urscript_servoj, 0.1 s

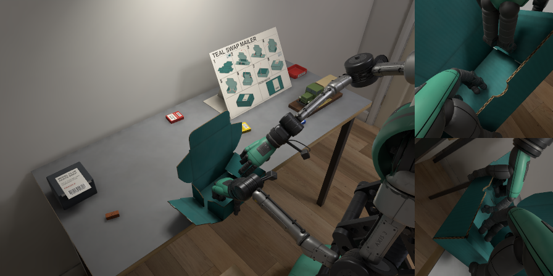R joints 65 24 -97 94 34 -37 3, 455 77 56, 43 -6 -90, 16 99 1, 45, tips 15 15 124, 23 77 126, 6 71 126, -10 40 66, -22 39 60. L joints -1 26 -10 105 31 -58 -10, 450 215 15, 2 0 -100, -92 40 -2, 75, tips 15 -2 125, 24 -92 125, 7 -92 124, -10 -41 65, -21 -39 59. Torso joints 342. Base. Camera 85 839 919, 44 -61 -65, -81 -59 0
servoj([1.1304, 0.4157, -1.6856, 1.6476, 0.6013, -0.6523, 0.0542]) # right
rq_move(137) # right
set_thumb([0.015, 0.015, 0.124]) # right
set_index([0.023, 0.077, 0.126]) # right
set_middle([0.006, 0.071, 0.126]) # right
set_ring([-0.010, 0.040, 0.066]) # right
set_little([-0.022, 0.039, 0.060]) # right
servoj([-0.0142, 0.4537, -0.1685, 1.8280, 0.5436, -1.0175, -0.1783]) # left
rq_move(55) # left
set_thumb([0.015, -0.002, 0.125]) # left
set_index([0.024, -0.092, 0.125]) # left
set_middle([0.007, -0.092, 0.124]) # left
set_ring([-0.010, -0.041, 0.065]) # left
set_little([-0.021, -0.039, 0.059]) # left
set_torso([0.342])
set_base([0.000, 0.000, 0.0000])

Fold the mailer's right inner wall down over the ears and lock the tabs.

servoj([1.1291, 0.3954, -1.6884, 1.6238, 0.6033, -0.6806, 0.0600]) # right
rq_move(142) # right
set_thumb([0.015, 0.017, 0.124]) # right
set_index([0.023, 0.077, 0.125]) # right
set_middle([0.006, 0.068, 0.126]) # right
set_little([-0.021, 0.038, 0.060]) # right
servoj([0.0066, 0.4486, -0.1862, 1.7885, 0.5323, -1.0448, -0.1759]) # left
rq_move(56) # left
set_index([0.024, -0.091, 0.125]) # left
set_middle([0.006, -0.090, 0.125]) # left
set_ring([-0.010, -0.040, 0.064]) # left
set_base([0.000, 0.000, -0.0002])
